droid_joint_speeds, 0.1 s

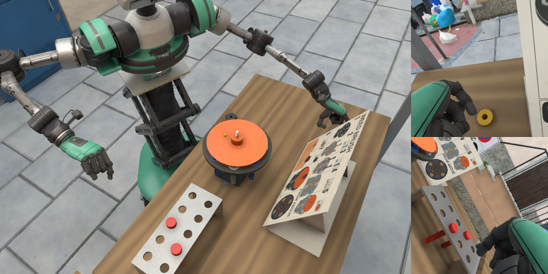R joints 85 107 -78 120 110 -31 -45, 475 -397 252, 48 -8 -87, 68 66 32, 27, tips 15 18 124, 15 76 125, 7 44 74, -10 40 66, -21 39 60. L joints 45 48 -31 74 31 -64 68, 641 440 60, 21 -20 -96, -64 -76 2, 27, tips 16 -18 106, 17 -75 107, 6 -44 75, -10 -40 66, -21 -39 60. Torso joints 244. Base. Camera 1066 -374 966, -57 32 -76, 54 84 -5

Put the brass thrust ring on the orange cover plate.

[0.00, 0.01, 0.00, 0.00, 0.01, 0.00, -0.01, 0.72, 0.000, 0.000, 0.000, 0.000, 0.000, 0.000, 0.000, 0.000, 0.000, 0.000, 0.000, 0.000, 0.000, 0.000, 0.000, 0.28, -0.23, -0.07, -0.68, -0.11, 0.21, -0.22, 0.72, 0.000, 0.000, 0.000, 0.000, 0.000, 0.000, 0.000, 0.000, 0.000, 0.000, 0.000, 0.000, 0.000, 0.000, 0.000, 0.000, 0.000, 0.000, 0.00]
